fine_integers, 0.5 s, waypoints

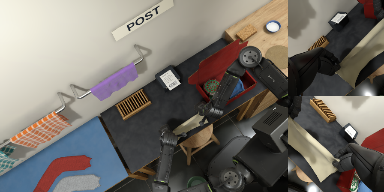R 405 39 97, -14 6 -99, 99 -7 -15, 0, tips 13 40 101, 18 50 105, 3 48 104, -11 45 102, -23 46 92. L 445 233 97, -15 -1 -99, -95 29 14, 0, tips 16 -40 101, 19 -51 106, 3 -47 104, -11 -44 102, -23 -45 92. Base. Camera 138 340 1502, 38 -10 -92, -67 -72 -19
40499,3927,9731,-22018,-20368,947,0,1308,4044,10104,1773,5014,10539,276,4847,10406,-1066,4489,10219,-2277,4575,9177,44539,23334,9689,17997,-24210,-1256,0,1554,-3993,10140,1892,-5055,10558,321,-4663,10400,-1083,-4416,10181,-2339,-4525,9156,0,0,0

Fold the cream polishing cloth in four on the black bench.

44158,3138,7556,-21960,-20409,944,0,1587,5547,9280,1694,3591,9985,331,4362,10193,-1067,4529,10220,-2267,4620,9179,48184,22539,7542,18088,-24232,-1113,0,1598,-5596,9221,1710,-3557,9953,326,-4168,10152,-1081,-4411,10182,-2335,-4521,9157,-2,1,1
